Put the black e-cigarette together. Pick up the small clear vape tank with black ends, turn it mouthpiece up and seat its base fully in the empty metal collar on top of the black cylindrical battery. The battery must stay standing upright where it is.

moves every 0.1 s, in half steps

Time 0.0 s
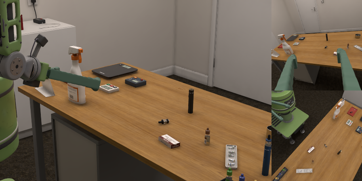C520 R454617592544540580586506450140e416487528

R500500500500500500460
R505504507495492497460
R511510517485480493460
R519516528476468489500
R525522540470460486500
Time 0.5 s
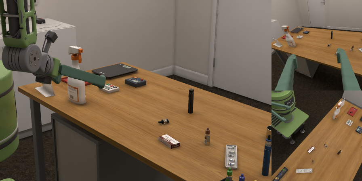C520 R457619597532548582594495466135e419484536

R529526547467456483460
R533528550467454481460
R536528552468454479460
R538530555470454478460
R541532559470454476460
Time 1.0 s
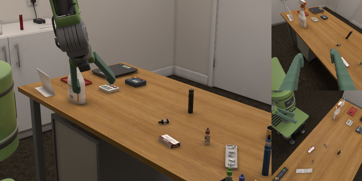C520 R466627611507569572595474515092e428480560

R544534564470456476460
R545534568471456474460
R549536571471456472466
R552538574473458470500
R553542578474458468500
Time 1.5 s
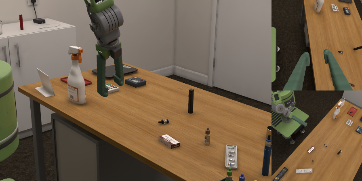C520 R480638631499586552570463561047e434481584

R557544581474458466500
R560546586475458464500
R562550588475460462500
R564552588475462462500
R566556587475462460500
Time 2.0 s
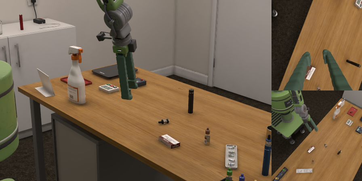C520 R497651655513594531527467590044e439490608

R568558587476462458500
R567562583476464456500
R566566577476466456500
R566572568477466454500
R565576562477468454500
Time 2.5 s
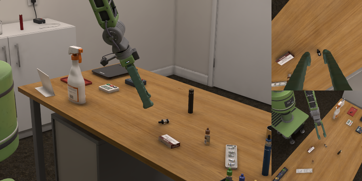C520 R514670676541589519483487598044e442509632

R552566545482474460500
R532550521486482471500
R517530506493490482500
hold
hold
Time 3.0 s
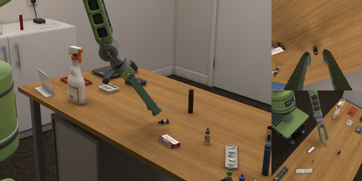C520 R520679682555582517470499595044e444523643

R501500496
R501502496498500500500
R500502498
R506508501500500500492
R530534504500498500500
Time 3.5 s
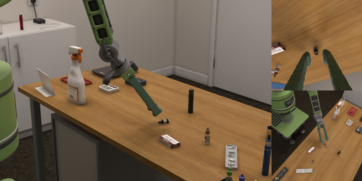C520 R521681681555582517470500595044e444524643

R552558506500496500489
R545558507
R531540506
R517524506500500498492
R511516504
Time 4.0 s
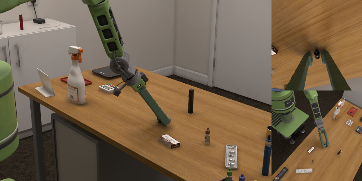C520 R531693683554582517469500595031e450538642

R505508503
R502502500502500500469
R500502500
hold
hold
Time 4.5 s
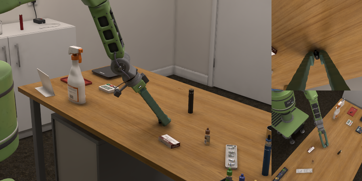C520 R531693683554582518469500595019e450539642

hold
hold
hold
hold
R502480502509510506500
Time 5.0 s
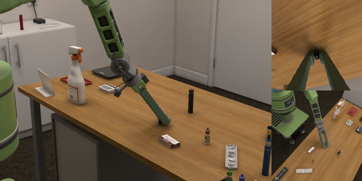C520 R531693683554582518470499595018e450539642

R503458505518524510500
R507440507525534515500
R510432510533540519500
R515432515535542519500
R520436520535542519500
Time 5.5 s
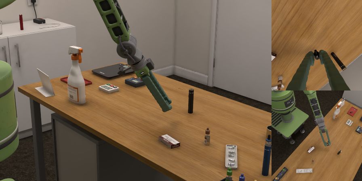C520 R534676686549584524506470595018e449527638

R525440528535542519500
R529444530537544520500
R532448535537542520500
R535452540536542522500
R539458541536542522500
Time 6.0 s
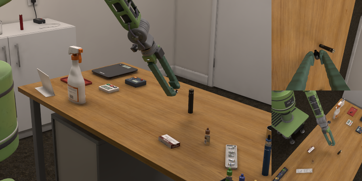C520 R541662695544583534549446569018e449522633

R543462541534540523500
R542468543534540525500
R540474545536542526500
R540478545538542526500
R539484541535540528500
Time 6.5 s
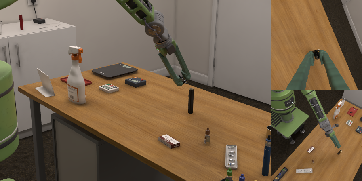C520 R552655706539581544582448525018e453528632

R537490538535538530500
R532498535532538531500
R526504532532538531500
R523508527530536531500
R517508518523528525500
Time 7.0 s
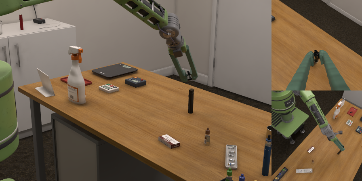C520 R559655714532578554595474482018e458542630

R511506508515518517500
R504504503509508508500
hold
R500500500500500500500
hold
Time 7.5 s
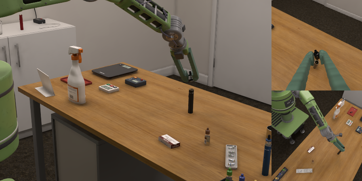C520 R560656715530577556595480475018e460546629

hold
R500516498501502504500
R499532496502504509500
R502536492503502507500
R504528491
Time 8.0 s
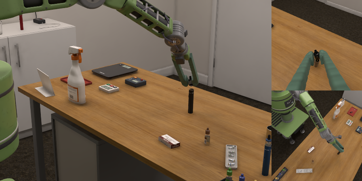C520 R560662713528578557595485474018e461552629

R502520490
R503514495
R500510498
R500506500
R500502502
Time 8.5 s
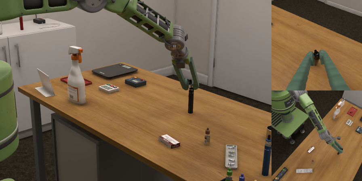C520 R561665713528577557595485474018e461555628

R499502504
R499502504502500502500
R500502502504500503500
R500502500511500504500
R500504498519500506500
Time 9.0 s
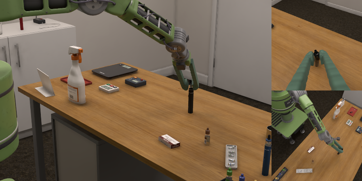C520 R561665713526575561596489473018e462557627

R501504496527500508500
R503504496531500510500
R501504494533498511500
R503504495531498510500
R503502496519500506500
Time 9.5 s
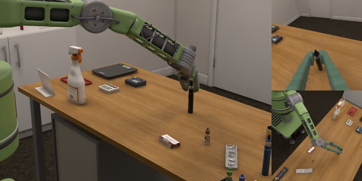C520 R561667712519559579596505472018e465570619

hold
hold
R500504500
R500508500
R500510500
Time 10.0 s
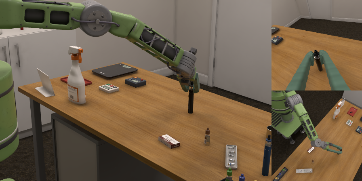C520 R561667712520558579596505472018e465572618

R498510500
hold
hold
R500506500
R500502500
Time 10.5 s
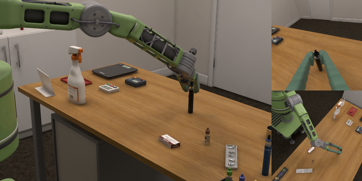C520 R561667712520557579596505472018e465573618

R500498500
R498496500
hold
hold
hold
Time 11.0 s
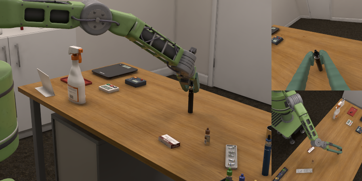C520 R561667712520558579596505472018e466571618

R500502500
R500504500
R500504500
R500502500500500500522
hold
hold
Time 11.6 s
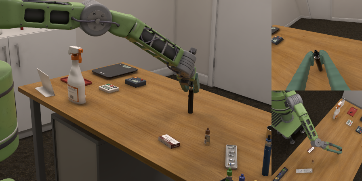C520 R561667712520558579596505472018e465572618

hold
hold
R502500500
hold
hold
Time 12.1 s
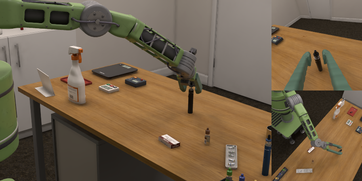C520 R561667712520558579596505472041e465573618

R498498498500500500508
R495488485
R494474470
R489452453
R486436440
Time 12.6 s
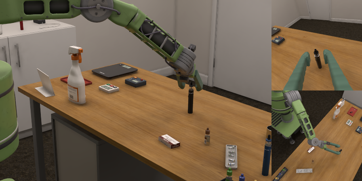C520 R559660704521557579596505472049e467560615

R482424437
R483428443
R488454467
R496484489
hold
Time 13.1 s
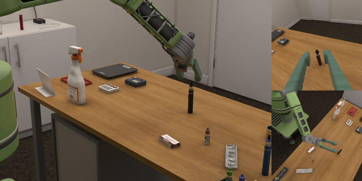C520 R557648694520558579596505472049e466540609

hold
hold
R500500500
hold
hold
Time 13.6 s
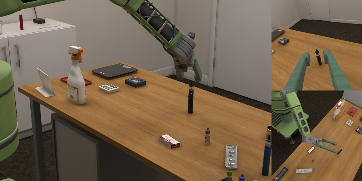C520 R557648694520558579596505472049e466541609

hold
hold
hold
hold
hold
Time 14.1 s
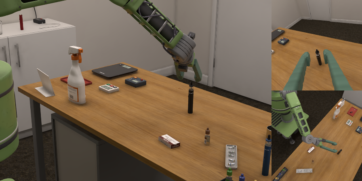C520 R557648694520558579596505472049e466541609

done
